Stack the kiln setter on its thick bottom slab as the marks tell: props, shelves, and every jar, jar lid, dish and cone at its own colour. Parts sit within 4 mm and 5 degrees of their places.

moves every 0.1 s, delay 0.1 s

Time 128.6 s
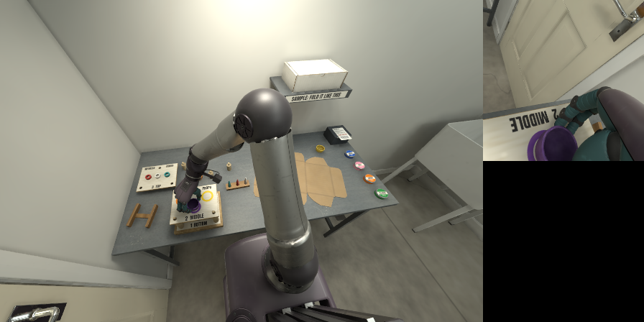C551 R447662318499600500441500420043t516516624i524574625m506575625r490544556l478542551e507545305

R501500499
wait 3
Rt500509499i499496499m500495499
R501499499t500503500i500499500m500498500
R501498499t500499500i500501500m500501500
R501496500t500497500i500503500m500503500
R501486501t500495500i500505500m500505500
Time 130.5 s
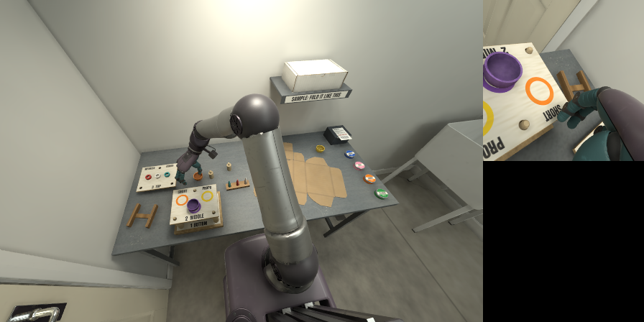C551 R440660354499600500420499439063t515508624i524586625m507586625r490541564l479539559e504556318

R492535550500514500500
R493542544500513500500r500499501
R494546537501512500500e487540526
R496546526501510500500e488535520
R498540514501507500500
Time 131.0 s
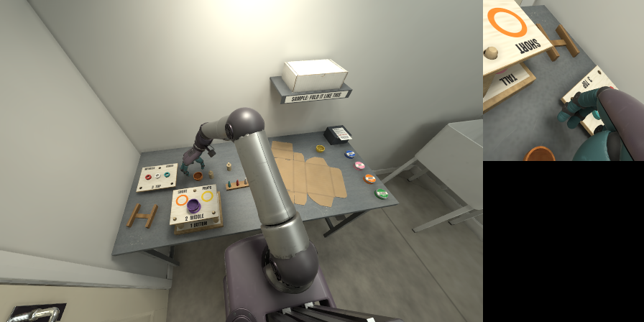C551 R437675371500600499411500454063t515508624i524586625m507586625r490540566l479539559e500569328

R500526505
R501512502501502500500
hold
hold
R501499499
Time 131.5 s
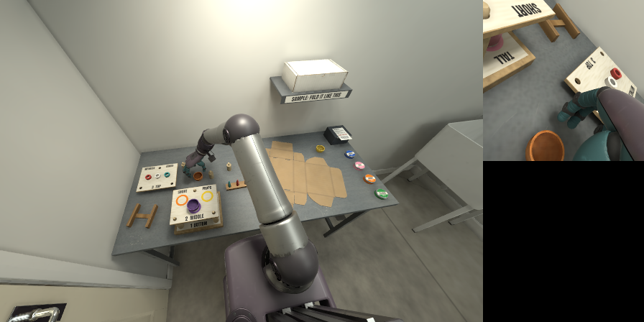C551 R436684374500600500409500459063t515508624i524586625m507586625r490540566l479539559e498576332

hold
R501503499
R501510499
R501516499
R501520499499500501500
R501516498
R501510499
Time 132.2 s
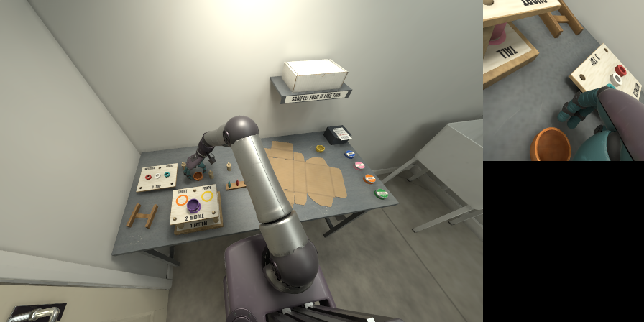C551 R436690374500600500409500459063t515508624i524586625m507586625r490540566l479539559e498581335

R501503499
hold
hold
Rt500506500i500495500m500495500
hold
Rt500505500i500495500m500495500
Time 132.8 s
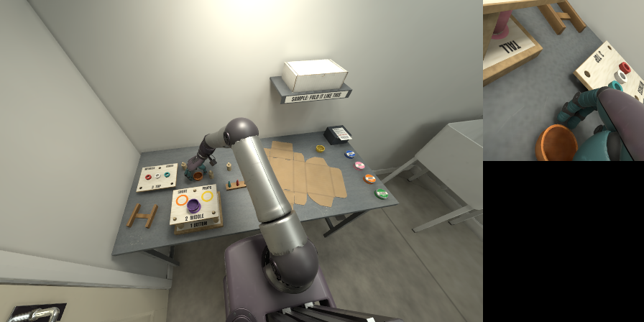C551 R436691374500600499409499459060t515509624i524585625m507585625r490540566l479539559e498581335

Rt500504500i500495500m500495500
Rt500504500i500495500m500495500
Rt500504500i500495500m500495500
Rt500499500i500495500m500495500
Rt500501500i500499500m500499500
